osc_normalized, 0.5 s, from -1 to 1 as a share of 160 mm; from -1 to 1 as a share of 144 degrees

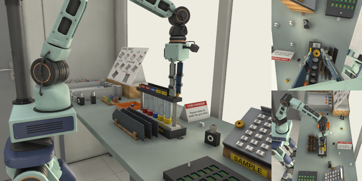R 481 -191 203, 0 0 -100, -89 -46 0, 35. Base. Camera -27 -887 383, 42 88 -21, 90 -43 0

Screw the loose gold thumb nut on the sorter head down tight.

[0.000, 0.000, 0.000, 0.000, 0.000, 0.001, 0.99, 0.000, 0.000, 0.000]
